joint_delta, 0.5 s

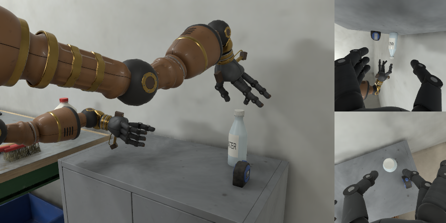R joints 67 10 47 1 -87 97, 835 -368 245, 45 -12 -88, -26 -97 0, 55, tips 0 -37 145, 23 103 129, 0 35 146, -23 103 129. L joints 35 -9 55 -111 65 7, 723 -71 106, 35 -91 -21, 93 36 0, 96, tips 0 58 145, 23 -56 146, 0 -56 146, -23 -56 146. Torso joints 838. Camera -26 -672 406, 81 55 -22, 56 -83 -1

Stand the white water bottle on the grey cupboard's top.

R500500499499503498501t500500499i500500500m500500500r500500500 L500500501500500502501t500500500i500500500m500500500r500500500
